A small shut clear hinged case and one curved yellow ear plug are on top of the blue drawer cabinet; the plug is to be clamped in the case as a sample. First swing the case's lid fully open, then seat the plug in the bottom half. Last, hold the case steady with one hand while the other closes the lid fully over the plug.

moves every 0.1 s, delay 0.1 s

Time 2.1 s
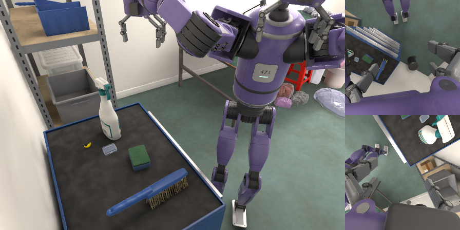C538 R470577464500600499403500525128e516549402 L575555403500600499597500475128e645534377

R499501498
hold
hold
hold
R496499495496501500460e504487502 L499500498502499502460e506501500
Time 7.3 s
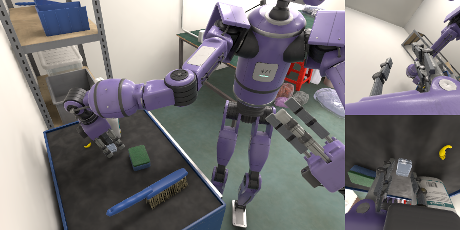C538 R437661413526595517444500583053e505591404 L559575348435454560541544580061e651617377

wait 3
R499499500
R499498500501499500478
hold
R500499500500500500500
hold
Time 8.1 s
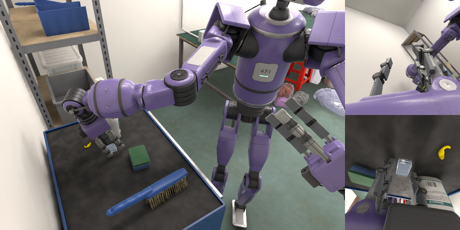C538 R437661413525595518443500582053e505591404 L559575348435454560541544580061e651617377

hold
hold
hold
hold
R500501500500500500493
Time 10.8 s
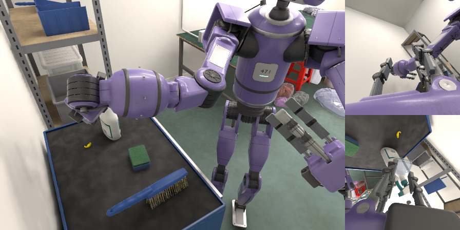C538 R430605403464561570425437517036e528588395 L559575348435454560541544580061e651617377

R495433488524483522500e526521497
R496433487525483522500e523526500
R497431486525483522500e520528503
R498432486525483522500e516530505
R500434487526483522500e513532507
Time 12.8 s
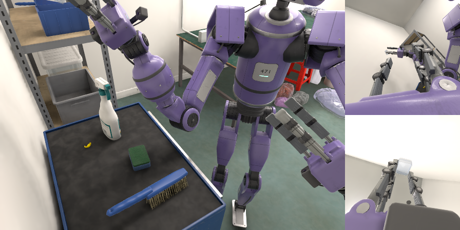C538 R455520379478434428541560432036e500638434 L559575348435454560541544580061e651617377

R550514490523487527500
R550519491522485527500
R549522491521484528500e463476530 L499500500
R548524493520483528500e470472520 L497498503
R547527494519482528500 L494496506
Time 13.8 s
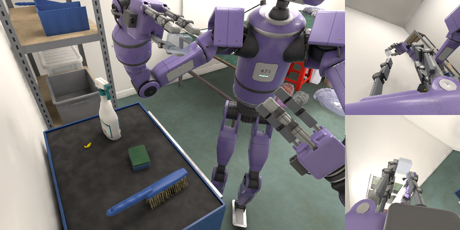C538 R504544372559513421473596496036e470613453 L553571354435454560541544580061e649618377

R542531502512473522500 L485490514
R537527503510475519500 L489492511
R531524503508479516500 L493495507
R522518502506485511500e502484487 L496497504
R514512501503491507500e497486499
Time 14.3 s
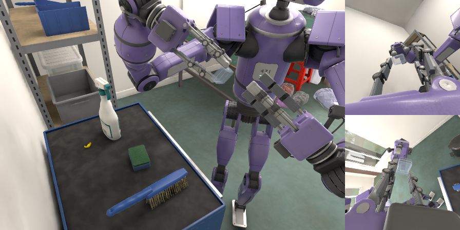C538 R527561373575554463439579492036e472598439 L545566361435454560541544580061e647618377

R506505502501496503500e497492503
L500499500
R500500500
R500501499
hold
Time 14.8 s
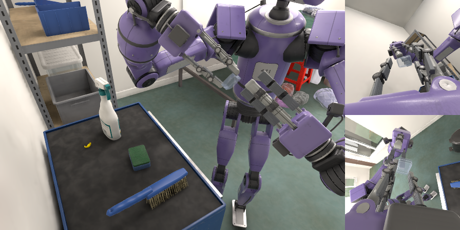C538 R529563374575558468436577490036e471596440 L545566361435454560541544580061e647618377

hold
L497498504
L493496507
L490494509501500499500
L489494510
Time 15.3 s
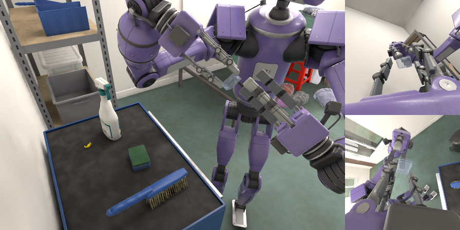C538 R529563374575558468436577490036e471596440 L543564363434454560541544580061e646618377

L491495508
L495497505
hold
hold
L500500500500500500460
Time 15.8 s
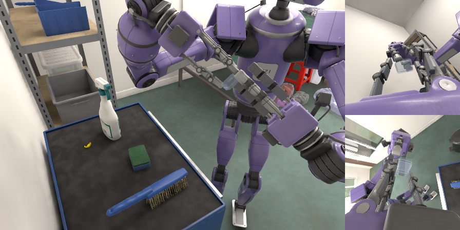C538 R529563374575558468436577490036e471596440 L540562366434454559542543580061e645618377

L500500500500500500460
L500500500500500500460
L500500500
L500500500500500500460
L500500500500500500490
L500500500500500500490
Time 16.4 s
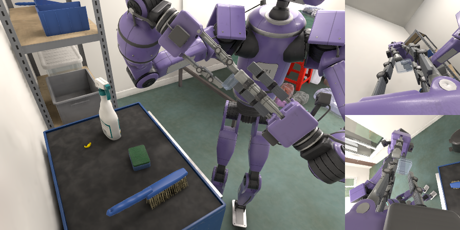C538 R529563374575558468436576490036e471596440 L540562366434454559542543580046e645618377

L500500500500500500490
hold
hold
hold
hold
R500500500500500500516
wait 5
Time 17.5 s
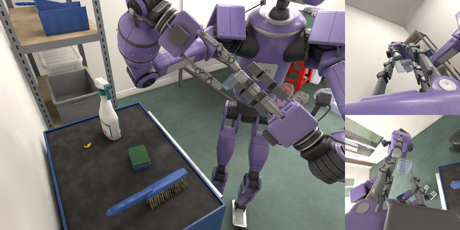C538 R529563374575558468436576490052e471596440 L540562366434454559542543580046e645618377

R498499501
R496497503
R494495506501501499510
R492493508504504498500
R492493507507508496500
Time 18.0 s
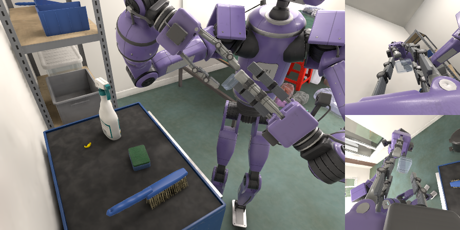C538 R527561375575558468437577492052e470595442 L540562365434454559542543580046e645618377

R496494504511513494500
R501496501514516491500
R503497500516518490500
R503498499517519489500
R503497498516519488500
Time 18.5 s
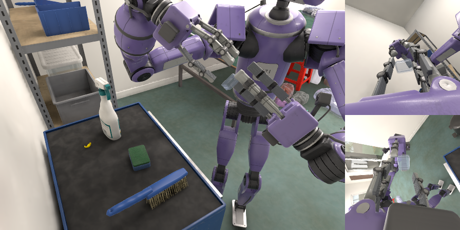C538 R526559377573556461452583528062e466592449 L540562365434454559542543580046e645618377

R503498498516519488500
R503498499516519487500
R503497499516518486500
R503497499515518486500
R502497498515518486500
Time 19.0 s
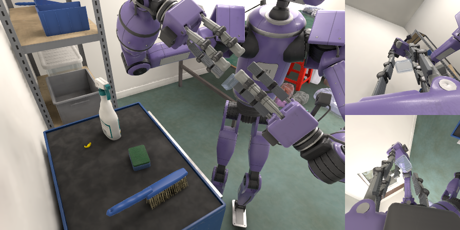C538 R528557376571552452489575565062e463590456 L540562366434454559542543580046e645618377

R503497498515518485500
R503498498515517485500
R503498499514516485500
R504498498512514487500
R505501496509511490500
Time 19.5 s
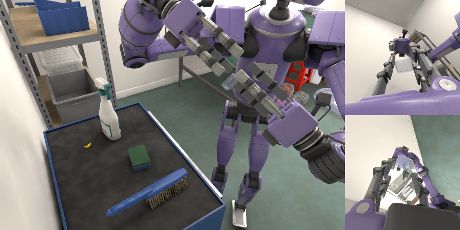C538 R530556375567548443531552580062e461586463 L540562366434454559542543580046e645618377

R507503494506506493500
R508504493
R506504494500501500500
R504504496
R503502498500500500460
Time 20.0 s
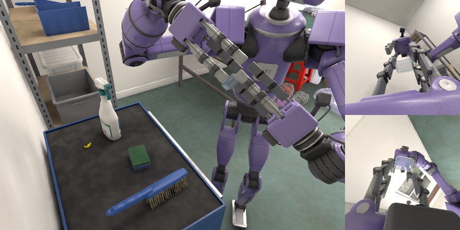C538 R533558372565547441542543580062e461585462 L540562365434454559542543580046e645618377

R501501499500500500460
R500500499500500500460
R500500500500500500460e501504497
R500500501500500500460e501504497
R500500501500500500490e500501500
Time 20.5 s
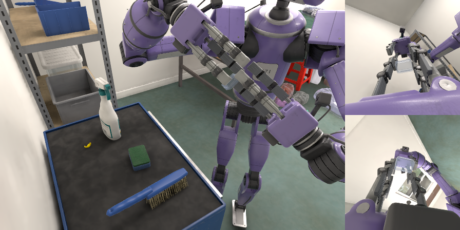C538 R534558371565547441542543580049e461586461 L540562366434454559542543580046e645618377

R500500501500499500490e500500501
R500500500500499500490
hold
L500501499500500500500
hold
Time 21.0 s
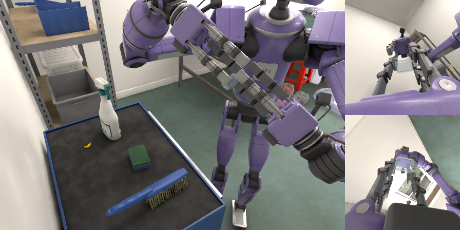C538 R534558371566547441541543580049e461586461 L540562366434454559542543580046e645618377

hold
hold
R499499502
R498499502
R496499503
R495499504
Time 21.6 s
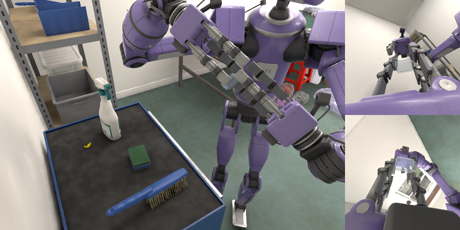C538 R533558372566547441541543580049e461587462 L540562366434454560542543580046e644618377

R493498505
R492498505
R491498505
R491497505
R493498504
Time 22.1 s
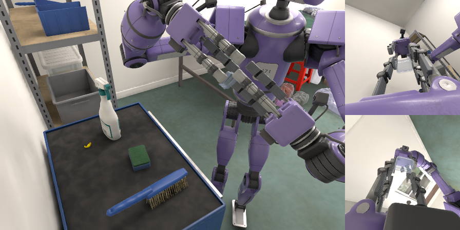C538 R530557374566546441540544580049e461587463 L540562366435453560543542580046e644618377

R495499503
hold
hold
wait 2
R500500500500500500500
hold
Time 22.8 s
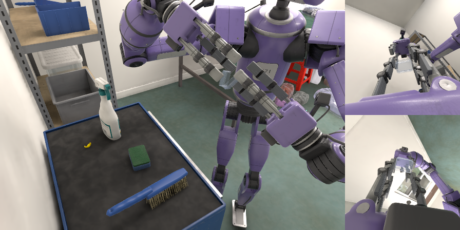C538 R529557374566547442540544581049e461587464 L540562366435454560543542580046e644617377

hold
hold
R500500501500501500505
hold
hold
R498499500500500498500
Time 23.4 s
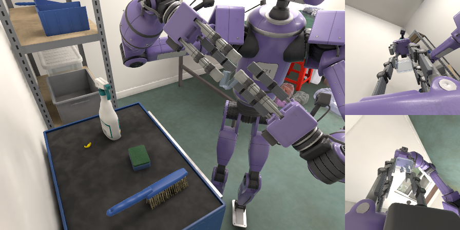C538 R530557374566547441540544580049e461587464 L540562366435454560543543579046e644617377

R497499501499499495500
R496500501498498492500 L500500499
R495502502496497490500
R493503502496496489500
R492503502496496490500
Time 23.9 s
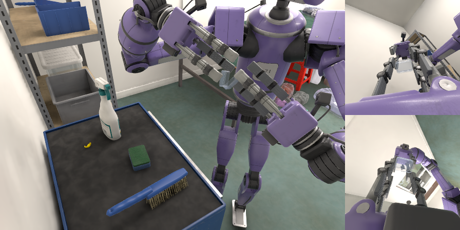C538 R528558375573537443541544580049e462596465 L540562366434454560543542580046e644617377

R494502501497497493500
R496502501498498495500
R497501501500499497500
hold
hold
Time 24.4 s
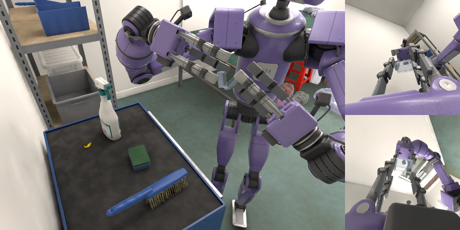C538 R525559375581524446541543580049e464606465 L540562366434454560543542580046e644618377

R500500500500501500513
hold
hold
R499500500501500499500
hold
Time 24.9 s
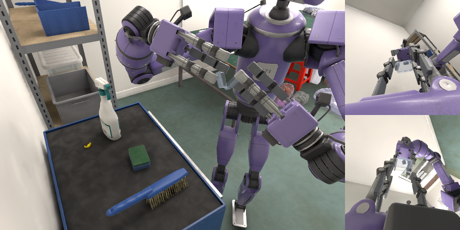C538 R525559375580524445542544580062e464606465 L540562365434454559542543580046e644618377

hold
R501500500
R503498500501501503500
R505496500503503505500
R508493500505505509500
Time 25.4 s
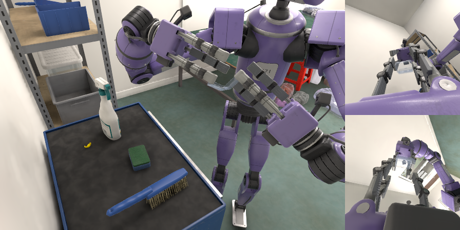C538 R526558375579526445541543580062e463603465 L540562365434454559542543580046e644618377

R511492499506506512500
R510491497506506512500
R506493494505506510500
R500497492503504506500
R495502491502502503500
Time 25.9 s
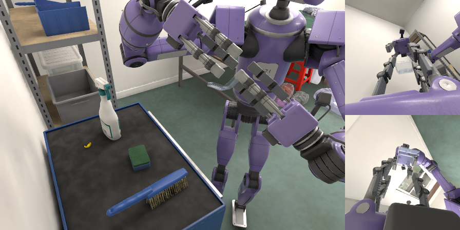C538 R530554373566546441542543580062e461584463 L540562366434454559542543580046e644618377

R491508493502502503500
R489511496501502504500
R489514498502502504500
R490515498502502504500
R492514497501502503500
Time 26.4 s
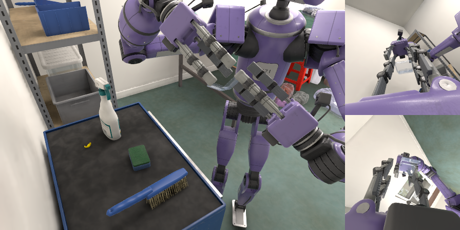C538 R525560370561553441542543580062e460583464 L540562366434454559542543580046e645618377

R495512496501501502500
R499508496501501502500
R502506496
R504504496
R504504495
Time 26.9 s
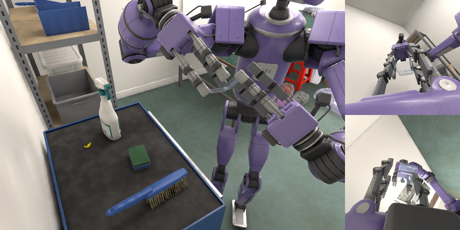C538 R524565368558556440542543580062e460584464 L540562365434454559542543580046e644618377

R504503496
R503503497
hold
L499499502
hold
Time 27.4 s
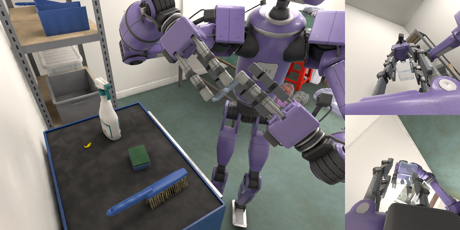C538 R525566367558556440541543580062e461584463 L540563365434454559542543580046e645617377

hold
R500500500
R498498502
R494494506
R489490511
R481484514497500502500
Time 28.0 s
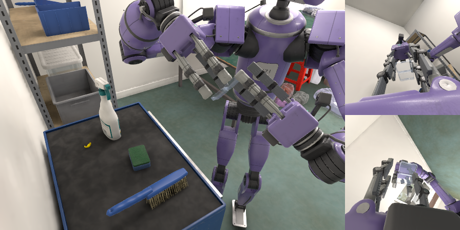C538 R523564369558555440542543580062e460583466 L540562366434454560542543580046e644618377

R472479515494500505500 L501502500501500501500
R462475514489500508500 L504504500502500502500
R455472513485500512478 L508507501504501503500
R449469510480500517500e499504513 L511511501507501505500
R446468507477501521500 L514514500509501507500
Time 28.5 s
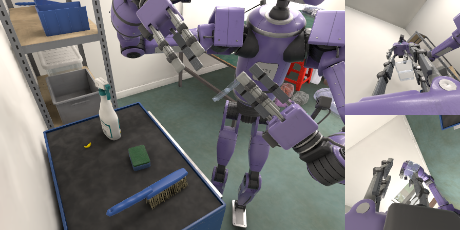C538 R504551376550550429533564569062e459582476 L543565366436449558541541582046e646623380

R444469505475503523500 L516516500509501508500
R444470504475506524500 L517516501509502508500
R443473505475509523500 L517516501510502508500
R442477505475512521500 L517516501510502508500
R440483507475516518500 L517518501510502508500
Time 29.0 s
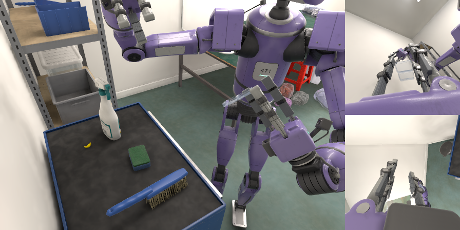C538 R473535379525527407503596529040e459593480 L552573366446431548538531587046e647638391

R439487509475520515500 L517517500510502509500
R439493512475523510500 L517517500509502509500
R441497515475524505500 L516517501509502509500
R445501518475525500500 L517517501510502508500
R450504520475526495500e528555477 L517517501509502508500e500517520
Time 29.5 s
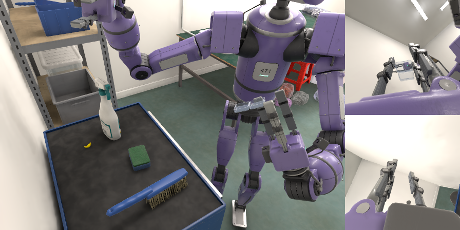C538 R441530386484484403486598486040e467619480 L561583367460415535537520591046e646651404

R455508521476525491500e535553461 L518517500509503509500e498515519
R460511521476524488500 L518517499509503509500e496515520
R463515520477523484500 L517517500509502509500e496514521
R466519518478522481500 L517517501509502509500
R469525516480522479500 L517517501509503509500
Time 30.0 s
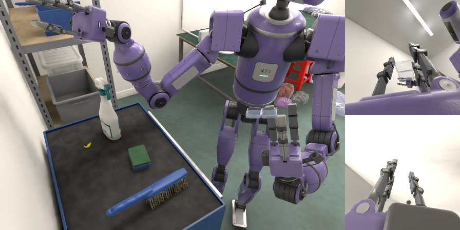C538 R417536398438457434493586450040e490640451 L571592367476405520538510592046e644659415

R472531514482522477500 L517517501509503509500
R475537512485521474500 L517517500509502509500
R479543510487521473500 L516516500508502509500
R484550509489521472500e557454435 L513513501506502507500
R489555506491520470500e550447446 L510510500505501505500
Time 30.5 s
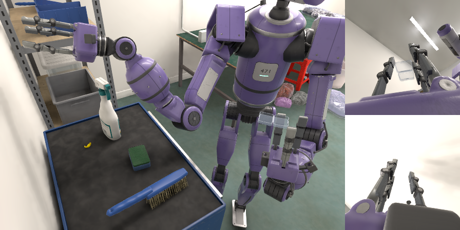C538 R402556406405480476504569428040e521627412 L580601367493400505541502591046e642664426

R495559505494520469500e541442456 L506506500503501503500
R500561504498519469500e531444466 L502503500501500502500
R506564503501518468500e518454477 L501502500
R510564504502517468500e504465487 L500500500500500500500
R514564506504515468500
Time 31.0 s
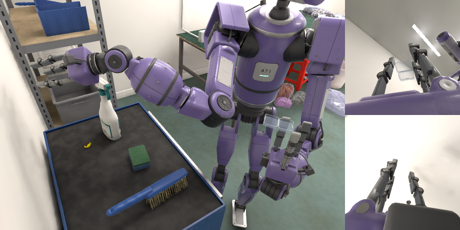C538 R401590409407536510514560422040e534603397 L582604367498400501542500591046e641665428

R516564508506513467500
R517565509506511466500
R517564510505508466500
R517563510503504466500e467486507
R515560510500501466500e463486510
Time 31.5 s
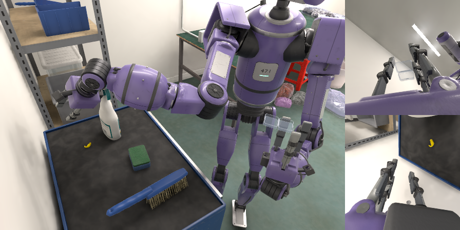C538 R410626414449579533534554423040e521596399 L582604367497400501542500591046e641665428

R513554508496499470500e463491513
R510548507495499476500e467498515
R507537505495499483500
R504527503496499490500
R502517502497499495500
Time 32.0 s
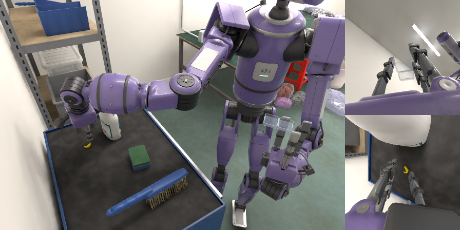C538 R415652418489595528555529422040e506595405 L582604367497400502542500591046e641665428

R501509500
R500504500
hold
hold
hold
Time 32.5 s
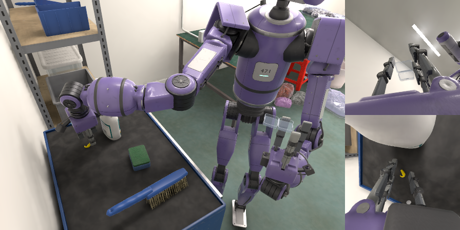C538 R415656418492596526556526421040e505596406 L582604367497400501542500591046e641665428

R500503500500501500485
R500506500
R500509500
R500511499
R500511499
R500508500
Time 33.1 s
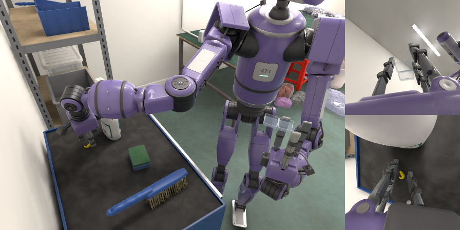C538 R416660418492596526555526421025e504599407 L582604367497400501542500591046e641665428

R500506500
R500504500
hold
hold
R500500500500500500490
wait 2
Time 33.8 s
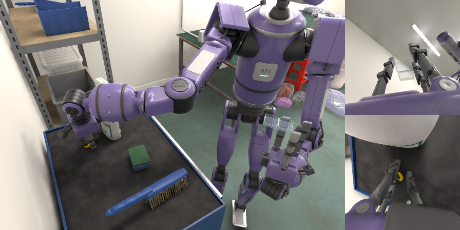C538 R415662418492596526555526421025e505600407 L582604367497400501542500591046e641665428

hold
hold
hold
R500501500
hold
R500502500
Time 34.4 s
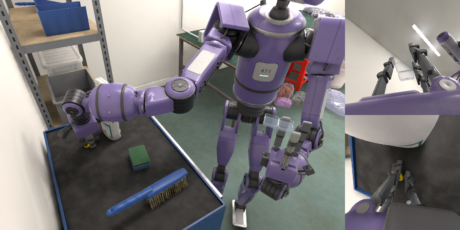C538 R415663418492596526555526421015e504600407 L582604367497400501542500591046e641665428

hold
R500501500500500500493
R500501500
hold
hold
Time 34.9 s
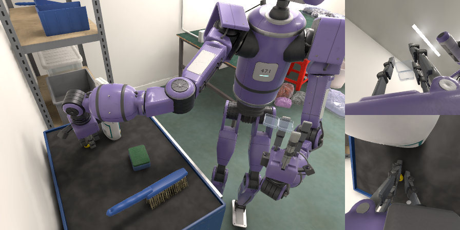C538 R415663418492596526555526421012e504600407 L582604367497400501542500591046e641665428

hold
hold
hold
hold
R500497500
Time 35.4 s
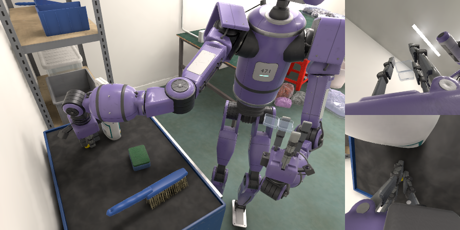C538 R415663418492596526555526421007e505600407 L582604367497400501542500591046e641665428

R500493500
R500487500
R500484500
R499486500e500490497
R500491500e500492498
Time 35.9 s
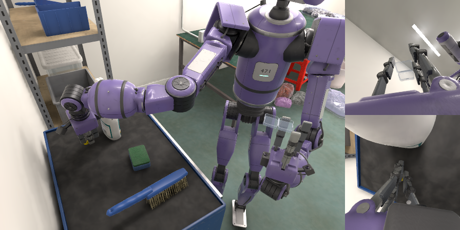C538 R415657418492596526555526421007e505597406 L582604367498400501542500591046e641665428

R500496500
hold
hold
hold
R499494500501500501500
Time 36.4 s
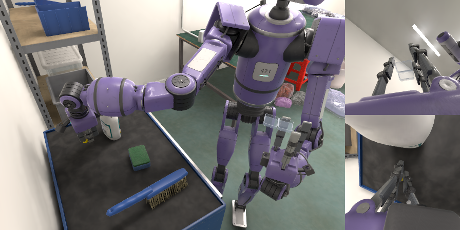C538 R415656418492596526555526421007e505596406 L582604367497400501542500591046e641665428

R498487499501500503500
R496475497501499508500
R493463495502497514500
R488449491503495521500e530493484
R485440489503493527500e536496483
